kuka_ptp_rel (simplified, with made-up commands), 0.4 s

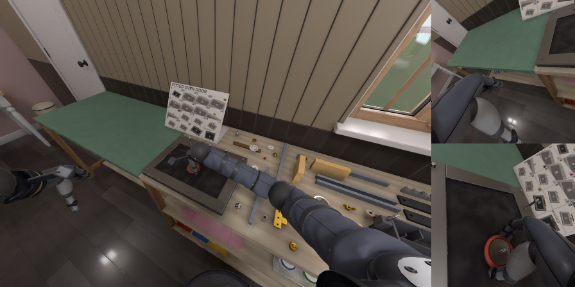R joints 47 11 -56 86 20 -78 43, 595 13 38, -1 0 -100, 98 22 -1, 60, tips 16 9 124, 24 84 126, 6 83 125, -10 42 56, -22 42 51. L joints 46 89 -47 132 59 -68 58, 440 361 185, 0 0 -100, -99 -15 0, 96, tips 15 12 123, 21 -106 124, 4 -106 125, -13 -107 122, -28 -104 102. Torso joints 662. Base. Head -10 42. Camera 132 -15 600, 73 -13 -67, -18 -98 0

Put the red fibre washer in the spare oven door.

R: GRIP(65.5)
R: SET_thumb({thumb_x -0.1, thumb_y -17.3, thumb_z 1.0})
R: SET_index({index_x 1.1, index_y 9.5, index_z 0.1})
R: SET_middle({middle_x 0.0, middle_y 11.9, middle_z 1.8})
R: SET_ring({ring_x 0.8, ring_y -1.8, ring_z 0.0})
